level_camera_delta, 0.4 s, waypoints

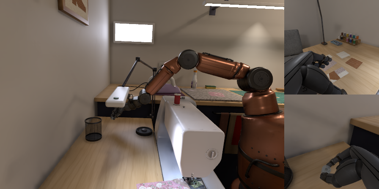R -151 339 901, -55 71 -44, -60 2 80, 7, tips 13 24 104, 13 51 106, 5 37 58, -8 34 52. L 359 217 288, -72 68 14, 26 9 96, 81, tips 13 10 103, 18 -89 104, 3 -89 105, -11 -90 102. Camera 1171, 1 22 98, 100 -4 0

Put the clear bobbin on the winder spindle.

R546414486491512514493t502518494i503483494m500500496r500501497 L500500500
